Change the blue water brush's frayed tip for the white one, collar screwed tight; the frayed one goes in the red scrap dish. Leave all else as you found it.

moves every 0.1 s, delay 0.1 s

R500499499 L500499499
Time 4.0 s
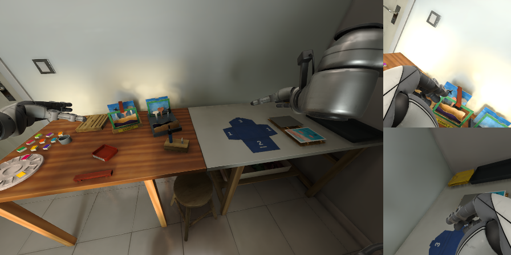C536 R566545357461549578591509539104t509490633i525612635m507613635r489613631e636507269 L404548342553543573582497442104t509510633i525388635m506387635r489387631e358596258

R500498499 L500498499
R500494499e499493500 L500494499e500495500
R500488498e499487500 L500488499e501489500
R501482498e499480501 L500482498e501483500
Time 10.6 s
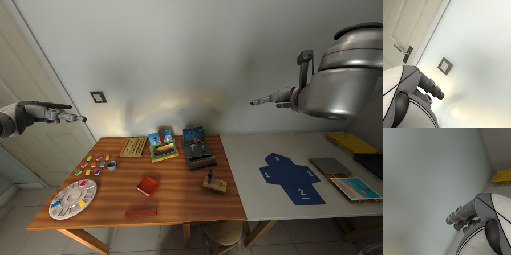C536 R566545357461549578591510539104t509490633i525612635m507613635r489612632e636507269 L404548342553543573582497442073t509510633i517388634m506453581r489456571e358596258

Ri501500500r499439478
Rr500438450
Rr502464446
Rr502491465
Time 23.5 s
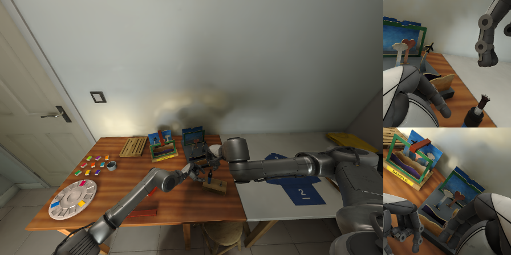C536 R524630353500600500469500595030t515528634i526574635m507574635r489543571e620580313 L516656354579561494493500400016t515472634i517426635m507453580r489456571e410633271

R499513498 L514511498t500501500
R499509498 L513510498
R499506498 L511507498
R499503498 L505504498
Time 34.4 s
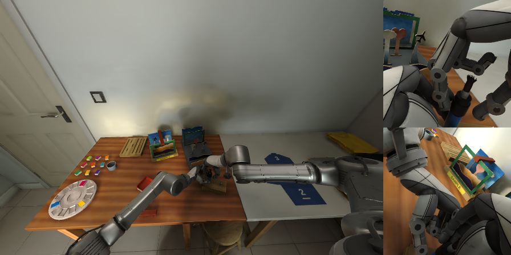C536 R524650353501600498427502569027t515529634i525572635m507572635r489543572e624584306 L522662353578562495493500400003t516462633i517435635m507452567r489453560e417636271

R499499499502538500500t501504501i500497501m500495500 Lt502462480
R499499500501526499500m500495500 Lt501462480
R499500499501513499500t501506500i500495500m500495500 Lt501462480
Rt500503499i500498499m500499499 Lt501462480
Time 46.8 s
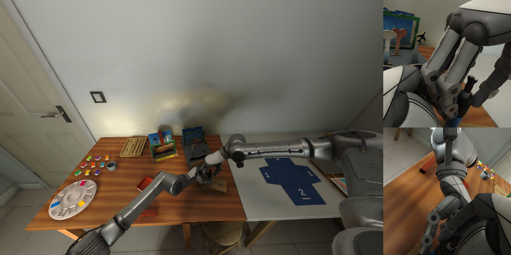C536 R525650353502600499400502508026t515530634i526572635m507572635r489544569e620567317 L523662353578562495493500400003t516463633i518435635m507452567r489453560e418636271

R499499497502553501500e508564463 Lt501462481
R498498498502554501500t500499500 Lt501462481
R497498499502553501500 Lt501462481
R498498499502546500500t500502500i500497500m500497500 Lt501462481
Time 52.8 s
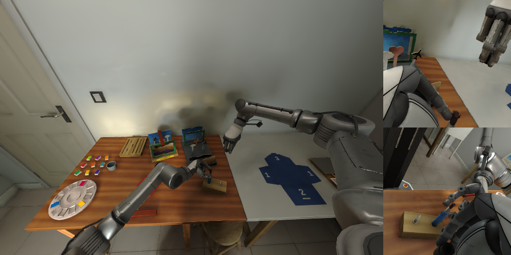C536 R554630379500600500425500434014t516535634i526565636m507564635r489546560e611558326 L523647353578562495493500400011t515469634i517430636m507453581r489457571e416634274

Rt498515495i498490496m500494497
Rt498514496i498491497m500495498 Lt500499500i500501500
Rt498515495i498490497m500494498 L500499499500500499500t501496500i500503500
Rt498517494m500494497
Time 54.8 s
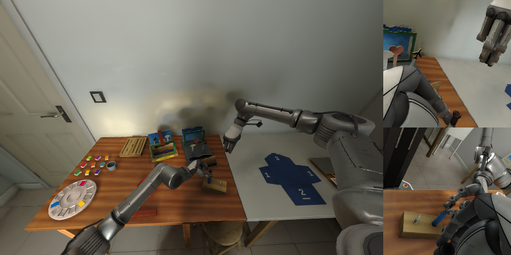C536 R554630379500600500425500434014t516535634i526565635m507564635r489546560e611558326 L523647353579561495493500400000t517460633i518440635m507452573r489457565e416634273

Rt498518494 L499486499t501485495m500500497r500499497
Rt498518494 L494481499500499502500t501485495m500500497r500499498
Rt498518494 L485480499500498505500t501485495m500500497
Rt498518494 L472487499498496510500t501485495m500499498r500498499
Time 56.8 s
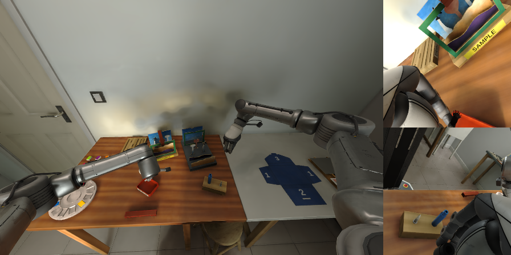C536 R554631379500600500425500434014t516535634i526565635m507564635r489546560e611558325 L437662355480598490543499410000t517460634i518440635m507451568r489453560e383592294

Rt497518494 L495502499t501485495
Rt497518494 Lt501485495
Rt497518494 Lt501485494
Rt497518494 Lt501485494
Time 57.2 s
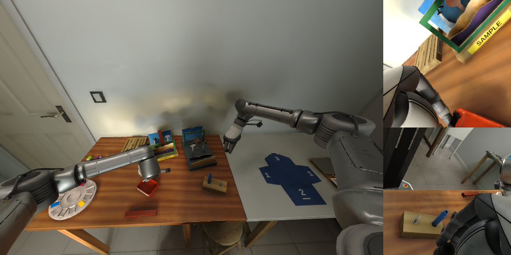C536 R554631379500600500425500434014t516535634i526565635m507564635r489546560e611558326 L435663355477597489544501410000t517460634i518440635m507451568r489453560e384589296

Rt497518494 Lt501485495
Rt497518494 L501500498t501485495
Rt497518494 L504505493t501485495e504498504
Rt497518494 L507511489499500500500t501485495e506496507
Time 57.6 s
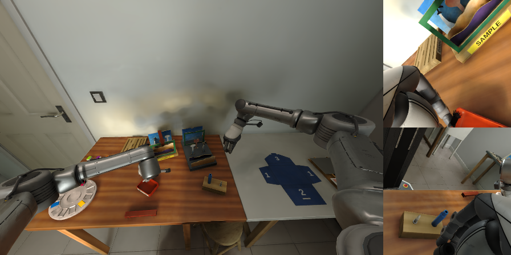C536 R554631379500600500425500434014t516535634i526565635m507564635r489546560e611558326 L435663355477597489544501410000t517460634i518440635m507451568r489453560e384589296

Rt497518494 L507515489t502485495e507501505
Rt497518494 L505516492t502485495
Rt497518494 L502516495t502485495
Rt497518494 L500514497t501489496i502511496
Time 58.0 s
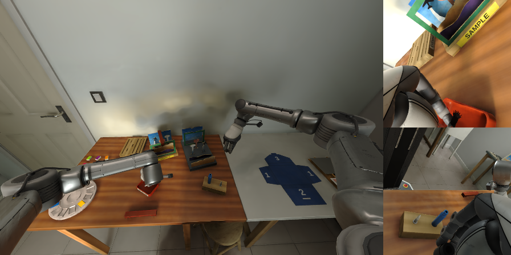C536 R554631379500600500425500434014t516535634i526565635m507564635r489546560e611558326 L438670351477596488544500410000t517460634i518440635m507451568r489453560e386589298

Rt497518494 Lt500497499i500503499
Rt497518494 Lt500501500i500499500
Rt497518494 L500497499
Rt497518494 L500496499t500501500i500499500
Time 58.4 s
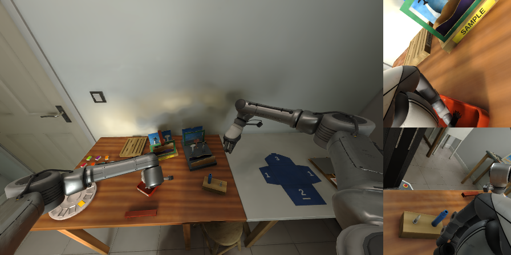C536 R554631379500600500425500434014t516535634i526565635m507564635r489546560e611558326 L438673351477597488544500410001t517462634i518439635m507451568r489453560e387591297

Rt497518494 L499497499
Rt497518494 Lt499503500i499497500
Rt497518494 Lt499506500i499494500m500500502r500502503
Rt497518494 Li499494500m500502507r500503507
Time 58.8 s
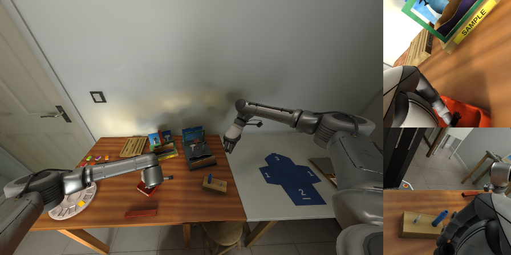C536 R554631379500600500425500434014t516535634i526565635m507564635r489546560e611558326 L438672351477597488544500410004t516464634i517437635m507451568r489453561e387591297

Rt497518494 Li499495500m500501505r500503507
Rt496518494 Lm500501507r500501506
Rt496518494 Lm500500506r500500504
Rt496518494 L500495499t500501500i500499500r500500503
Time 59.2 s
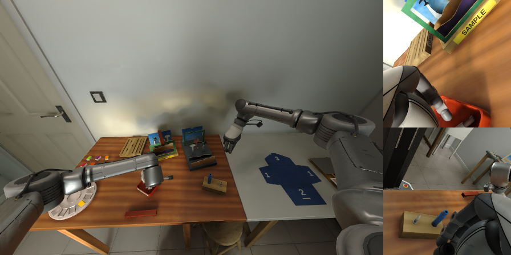C536 R554631379500600500425500434014t516535634i526565635m507564635r489546560e611558326 L438672351477597488544500410010t515468634i516430635m507453577r489457570e387591297

Rt496518494 L500487499
Rt496518494 L501477499500501499500m500500501
Rt496518494 L504471499500502499500
Rt496518494 L513467499500506498500
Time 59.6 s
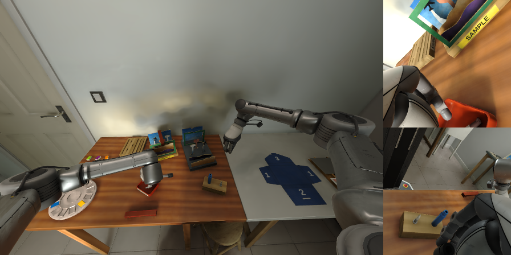C536 R554631379500600500425500434014t516535634i526565635m507564635r489546560e611558326 L438666351477597489543500410011t515469634i516430635m507453579r489457571e386588298

Rt496518494 L525466498499511496500e501485507
Rt496518494 L536463498498516495500e504485509
Rt496518494 L544461499498520493500
Rt496518494 L549462499498522493500
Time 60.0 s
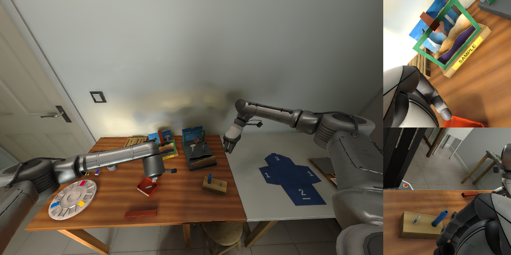C536 R554631379500600500425500434014t516535634i526565635m507564635r489546560e611558326 L450651351481598491526496404011t515469634i516430635m507453580r489457571e386581301

Rt496518494 L553466499499522492500
Rt496518494 L556472498499522492500
Rt496518494 L558479498498523492500e521498513
Rt496518494 L561487498498523492500
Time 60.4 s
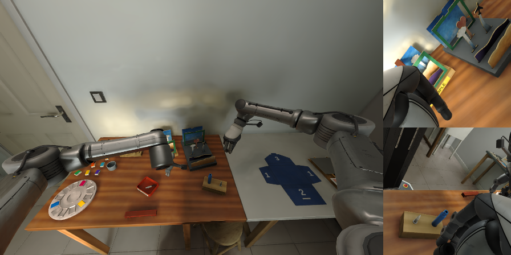C536 R554631379500600500425500434014t516535634i526565635m507564635r489546560e611558326 L473638351488599494494493400011t515469634i516430635m507453580r489457571e391574307

Rt496518494 L562494499498522491500
Rt496518494 L562499499499521491500
Rt496518494 L562503499499522492500e534513510
Rt496518494 L562507499499522492500e536516508
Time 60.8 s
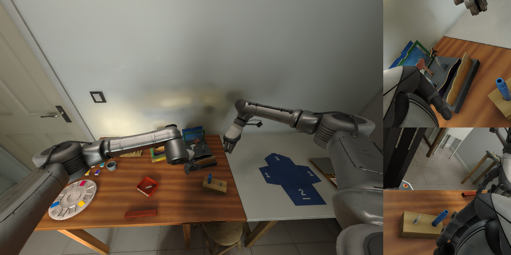C536 R554631379500600500425500434014t516535634i526565635m507564635r489546560e611558326 L502637351498600493459493409011t515469634i516430635m507453580r489457571e407577313

Rt496518494 L561510499499521492500e538517506
Rt496518494 L560513499499521491500e539518504
Rt496517494 L558516499499520492500e541520502
Rt496517494 L549521498499517493500
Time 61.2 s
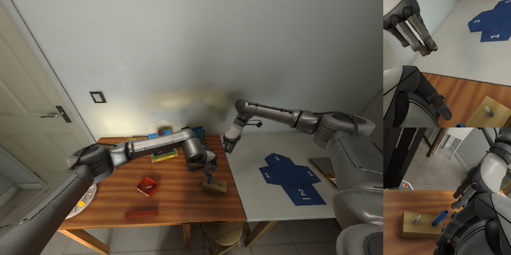C536 R554631379500600500425500434014t516535634i526565635m507564635r489546560e611558326 L525641350504599491435496424011t515469634i516430635m507453580r489457571e419581316

Rt496518494 L534528497500512495500
Rt496517494 L518529497500506496500
Rt496517494 L507524497
Rt496517494 L501515497
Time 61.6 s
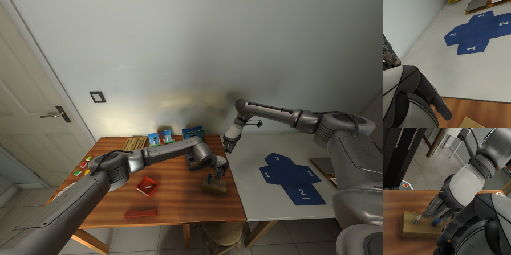C536 R553630379500600500425500434014t516535634i526565635m507564635r489546560e611558325 L538651350508599489425499434011t515469634i516429635m507453580r489457571e431589314

Rt496517494 L500506498
Rt495517494
Rt495517494 L499500499
Rt495517494
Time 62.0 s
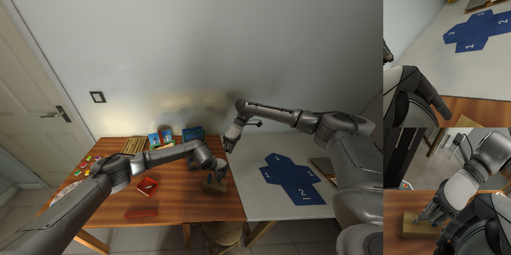C536 R554630379500600500425500434014t516535633i526565635m507564635r489546560e611558326 L538654349509599489425499434011t515469634i516429635m507453580r489457571e432591313

Rt495517494
Rt495517494 L499500498
Rt495517494 L499505498e503498501
Rt495517494 L499511497e504496502
Rt495517494 L499514497501500500500e504500500
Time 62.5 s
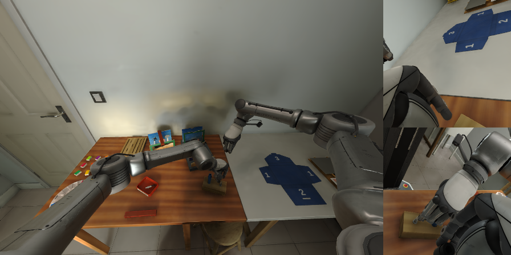C536 R554630379500600500425500434014t516535633i526565635m507564635r489546560e611558326 L538655349509599489425500434011t515469634i516429635m507453580r489457571e432591314

Rt495517494 L499515497i500501500
Rt495517494 L499514497t500499500i500502500
Rt495517494 L500512497t500494499i501506499m500500499r500500498
Rt495517494 L500510497t500498500i500502500m499500501r500500501
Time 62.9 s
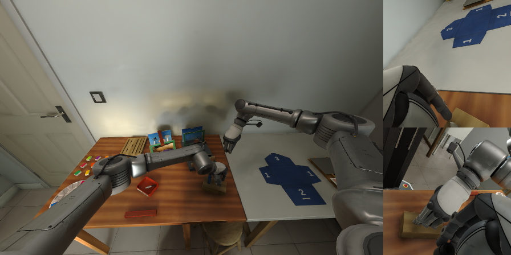C536 R554631379500600500425500434014t516535633i526565635m507564635r489546560e611558326 L538661349509599490425500434011t515469634i516430635m507453580r489457571e433592313

Rt495517494 L500509498t500498501i500503501r500500501
Rt495517494 L500505498t500499501i500502501
Rt495517494m500493497 Lt500497501i500505500
Rt495517494 Lt501495500i501506500
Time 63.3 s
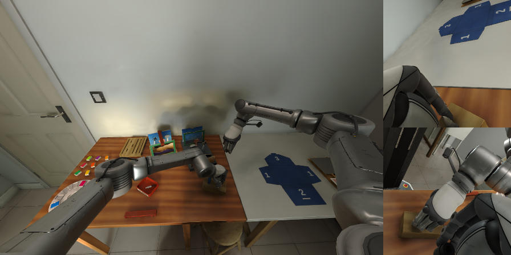C536 R554631379500600500425500434014t516535633i526565635m507564635r489546560e611558326 L539666348509599490425500434005t516465634i517435636m506453580r489457572e434594312

Rt495517494 Lt501495500i500504500
Rt495517494 Lt501495499i501505499
Rt495517494 Lt501490497i502511496m500500497r500500497
Rt495517494 L499497498t501487495i502515494
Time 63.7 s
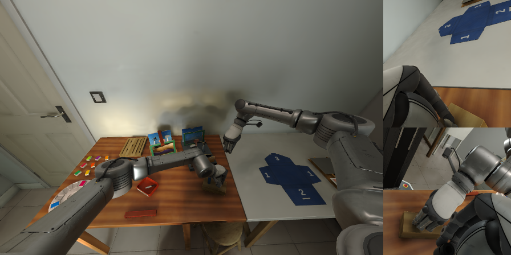C536 R554631379500600500425500434014t516535633i526565635m507564635r489546560e611558326 L539665348509599490425500434000t517461635i517438636m506453580r489457572e434594312

Rt495517494 L499490498t501489496i502513495m501500496r500500497
Rt495517494 L498481499500499500500t501486496i502514495m501500497r500500497
Rt495517494 L494473500500493500500t501484495i503516494m500500497r500500497
Rt495517494 L489470502500485500500t501483494i503517493m500500497r500500497
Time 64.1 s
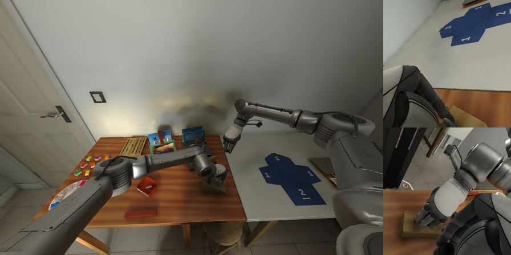C536 R553631379500600500425500434014t516535633i526565635m507564635r489546560e611558326 L538661348509599490426500433000t517460634i517440636m507453576r489457567e432591314

Rt495517494 L484470503500477500500t501485495i503516494m500500497r500500497e489489504
Rt495517494 L480470504500471500500t501487495i503515494m500500497r500499497e490493502
Rt495517494 L478471504500468501500t500488496i502514495m500500497r500499497e493493502
Rt495517494 L478472504500468501500t501489496i502513495m500500497e498494502
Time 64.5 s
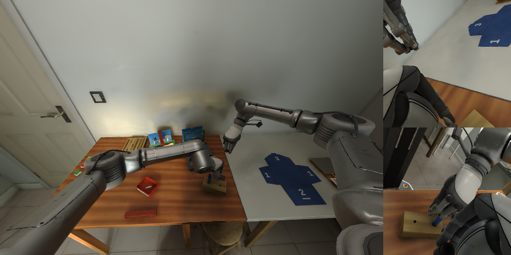C536 R554631379500600500425500434014t516535633i526565635m507564635r489546560e611558326 L533650350512599493448500415000t517460634i518440636m507453572r489456564e428588315

Rt495517494 L481476504500472501500t501488496m500500497r500499498
Rt495517494 L484482503500477501500t501488496m500499497
Rt495517495 L490494501500485501500t501486496i502514495r500498499
Rt495517495 L494504500500491501500t501486495i501515494
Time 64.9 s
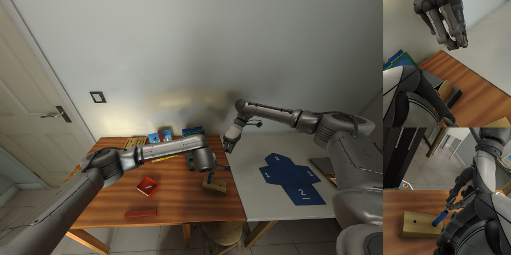C536 R554631379500600500425500434014t516535633i526565635m507564635r489546560e611558326 L525640352514599498485500401000t517460634i519440636m507452569r489455561e427585316

Rt495517494 Lt501485495
Rt495518494 Lt501487496i502514495
Rt495518494 Lt501488496
Rt495517494 Lt501488496i502513495
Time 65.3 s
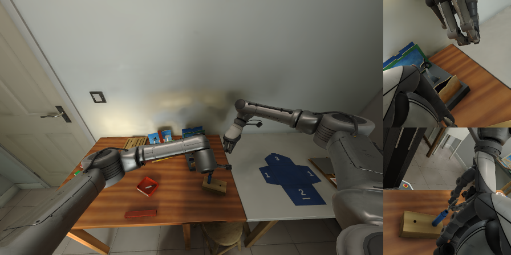C536 R554631379500600500425500434014t516535633i526565635m507564635r489546560e611558326 L524642353514599499493500400000t517460634i517440636m507452568r489453561e427586315

Rt495517494 L499500499t501489497i502512496
Rt495517494 L498502499499500498500t501490497
Rt495517494 L497505500497500495500t501490497i502511496
Rt495517494 L497506500496500494500t500491497i501510496
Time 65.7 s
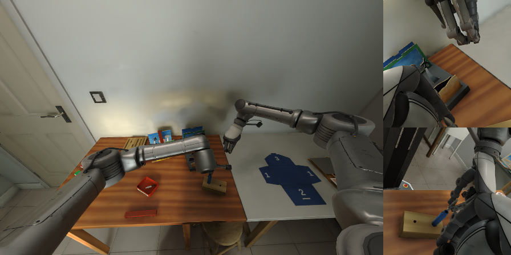C536 R554631379500600500425500434014t516535633i526565635m507564635r489546560e611558326 L523642353514599498493499400000t517460634i518440636m507452568r489453561e427586315

Rt495517494 L497507500497500495500t500492498i500509497
Rt495517494 L498507499t500493498i501508497
Rt495517494 L499508498t501491497i502510496
Rt495517494 Lt501491497i502510497
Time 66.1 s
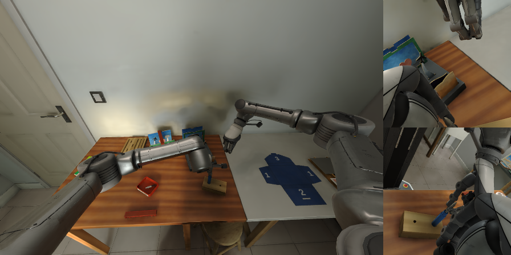C536 R554631379500600500425500434014t516535633i526565635m507564635r489546560e611558326 L523645353521598494493496400000t517460634i517439636m507452568r489453561e424589313

Rt495517494 Lt501491497
Rt495517494 Lt501487496i502515495
Rt494517495 L499499499t501487496
Rt494517495 Lt501490497i502512496
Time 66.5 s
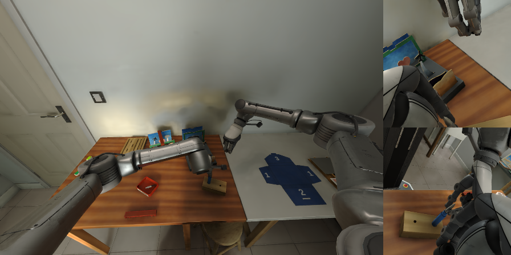C536 R554631379500600500425500434014t516535633i526565635m507564635r489546560e611558326 L523647353521598494493496400000t517460634i517440636m507452568r489453561e424590313

Rt494517494 L499500499t501491497i502510496
Rt495518494i498490497 L499501499t500493498i501508497
R497499496500497500500t495518494 L499501499t500494498i501507497m500500501
R494499493500494500500t494517494 Lt500495499i501505499r500500501
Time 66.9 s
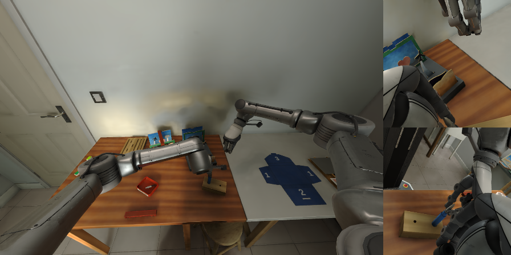C536 R554631379500600500425500434014t516535634i526565635m507564635r489546560e611558326 L523647353521598494493496400000t517461634i518440636m507452568r489453561e424590313

R490498490501490500500t494517494 L500500499t500498500i501502500r500500501
R487498488501487500500t494517494m499494497 Lt500500499i500501500m500500499r500500499
R483498485500483500500t494517494e486499510 Lt500501500i500500499r500500499
R480498482500480499500t494516494 L499501498500500499500i500499500
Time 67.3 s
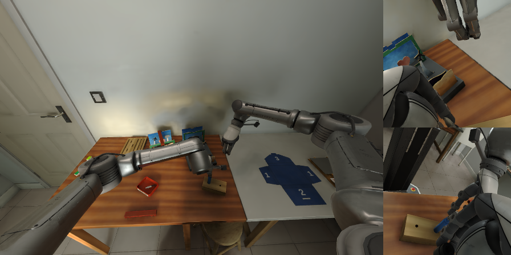C536 R550631376499600501434500425014t516535633i526565635m507564635r489546560e609559327 L523647353521598494493496400000t517462635i518439636m507452568r489453561e424590313

R477498480500476499500t494517494 L498503498500500495500t500501500i500498500
R476498478500475500500t494517494 L497506498500500490500t500502500i500496500
R475498477500475500500t494517494 L495511498500499484500t499506499i499492499m500501503r500501503
R475499477500475500500t494517494i498489496 L495517498500499479500t498510500i498488499m500501505r500501506e473534473
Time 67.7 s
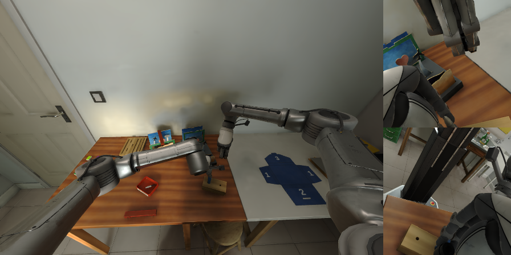C536 R542630368500600501462500408014t516535633i526565635m507564635r489546560e603558331 L523648353527596494493496400003t516464634i518437636m507452568r489453560e421593311

R477500479500477499500t494517494 L494522498500499473500i498490500m500503506r500501506e470542464
R479500480499479499500t494517494 L494524498500499470500t499504500i499495500m500500507r500501506
R480501481499480500500t494517494 L494523497501499472500r500502505
R481502482500482500500t494517494 L496519498501499476500i500501500m500499504
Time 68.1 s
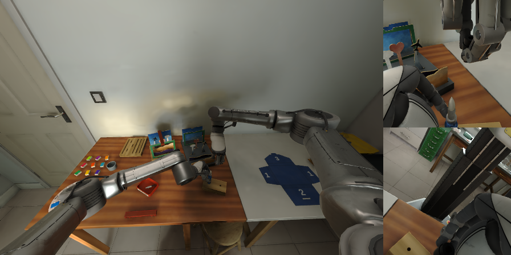C536 R533631360500600501494501400014t516535633i526565635m507564635r489546560e596560335 L523656353558581494493498400017t515473634i516425635m507454574r489455567e410608299

R483502484500484500500t494517494 L498514498501499482500r500501502
R486501486500487500500t494517494 L498509498500499488500m499500502
R489501489500490500500t494517494 L499503498500500493500m499500502
R493500493500494500500t494517494 L499501499
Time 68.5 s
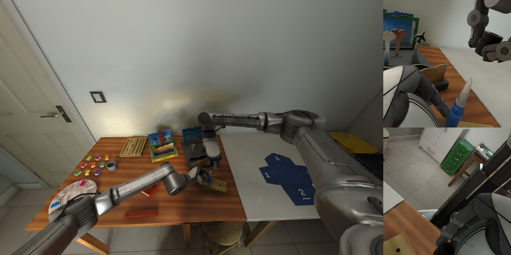C536 R526632354500600500518500402014t516535633i526565635m507564635r489546560e590562337 L523662352577563495493500400017t515472634i516426635m507453578r489457571e406616290

R496500496500497500500t494517495
Rt494517495 L500499499
Rt494517495
Rt494517494
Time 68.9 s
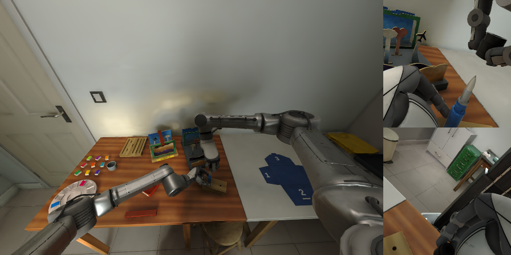C536 R524632352500600500524500403014t516534634i526564635m507564635r489546560e588562338 L523662352579561495493500400017t515472634i516426635m506454580r489457571e405616290

Rt493517494 Lt500499500i500501500
Rt493516494i498490496 L500498499t500497499i500503499
R500501499t493516494 L501497499t501488497i502512497m500499498r500499498
R500502499t493518494i498489496 L501497499t500498500i500502500m500499501r500500501
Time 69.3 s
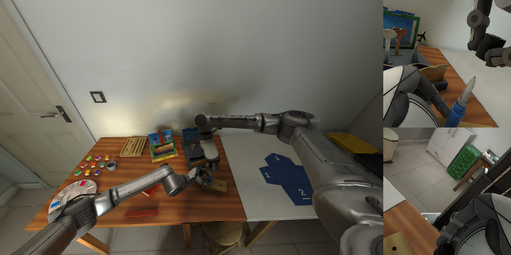C536 R524632352500600500524500403014t516534633i526564635m507564635r489546560e588562338 L523662353579561495493500400014t515470634i517427635m506454580r489457571e405616290

R500503499t494522492i498488495m500492497 L500498499t500500501i499501501r500500501
R499503499t495524491i497486495m500491496 Lt500498500i500502500m500500501r500500501
R499504499500499500500t495524491 Lt502478493i503522493m500500497r500500497
R500503499t495524491 Lt500501501i500499501m500500501r499500500
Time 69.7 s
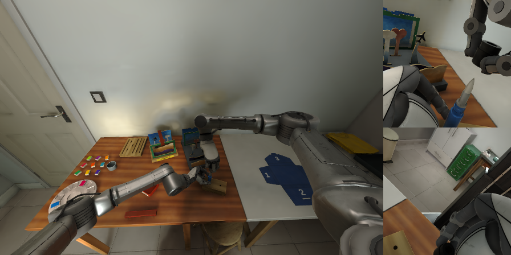C536 R524634352500600500524500403013t516535633i526564635m507564635r489546560e588563338 L523662353579561495493500400007t516466633i517433634m507453580r489456571e405616290

R500503499t494523492m500492497 Lt499497499i500503499m500500501
R500502499t494522492i498487495e497500501 Lt501480493i503520492m500500499r500500499
R500502499t494521493m500493497e495500502 Lt504465483i506534482m500500496r501500497
R500501499t493519494i498488496m499494498 Lt504462481i507536481
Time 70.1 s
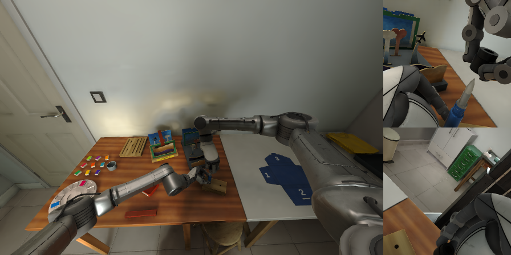C536 R524635352500600500525500403013t516535633i526564635m507564635r489546560e588564338 L523662353579561495493500400004t516464633i517435634m507453578r489457570e405616290

Rt493517494i498489496 Lt504462481i507536480m500500497r500500497
Rt493516495i498490497m500495498 Lt505463481m500500497r500500497
R499499499t494514496i498491497 Lt505463481m500500497r500500497
Rt494513496 Lt504463481m500500497r500499497
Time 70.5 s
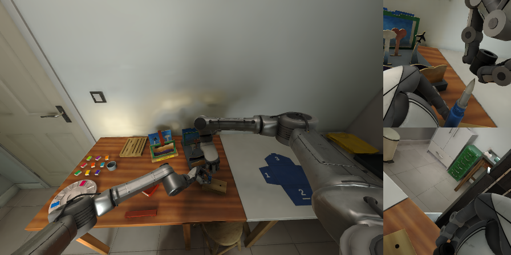C536 R524636352500600500525500403014t516535634i527564635m507564635r489546560e588564338 L523662353579561495493500400002t517462633i518435634m507453574r489457566e406616290

Rt494513496m500496498 Lt504463481i507537480m500500497r500499497
R499500498t495512496i498493497m499497498 Lt504463481m500500497r500499497
R499503498t495511496 Lt504463481m500500497
R498508497t495513496i498492497 Lt504463481m500499497r500499498
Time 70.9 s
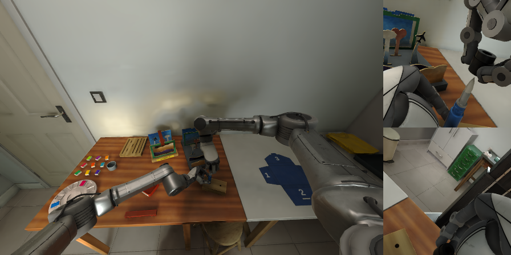C536 R524636352500600500525500403014t516534634i526564635m507564635r489546560e588564338 L523662353579561495493500400002t517462633i517435634m507453570r489455562e406616290

R498513498t496518494i497489496m500494497 Lt504463481
R499516498t497525491i497486495m500490496 Lt504463481r499498499
R500517499t497526490i497485494 Lt504463481
R500516499t497527490 Lt504463481
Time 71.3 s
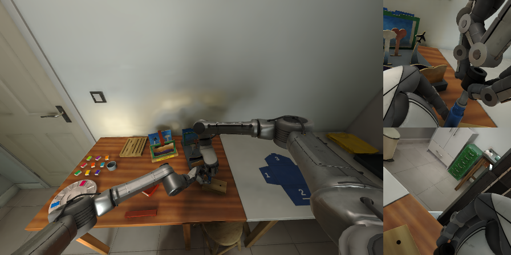C536 R523642352500600500525500403013t516535633i526564635m507564634r489546560e587567338 L523662353579561495493500400003t517462633i517435634m507452568r489454560e406616290

R500514499t497525491 Lt504463481
R501517498t502525491i497487496m499489495 L500498499t504463481
R500511499t501519493i498489497m499493497 Lt504464481
Rt499507498i499493498m499500500r500501498 Lt504463481
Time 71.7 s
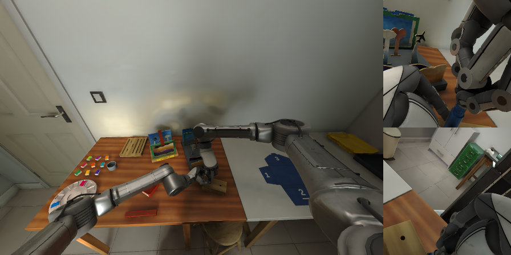C536 R524647353500600500525500403000t518544631i525562634m506555631r489546560e586571338 L523662353579561495493500400003t516463633i517435634m507452568r488453560e406616290

R500506499t499500501i499496500m500505503 Lt504463481
R500506500t499496502i499498500m501507503r500501500 Lt504463481
R498504499t499496501i499500500r500499502 Lt504463481
Rt500499500i501500500m500501501r500498504 Lt504463481
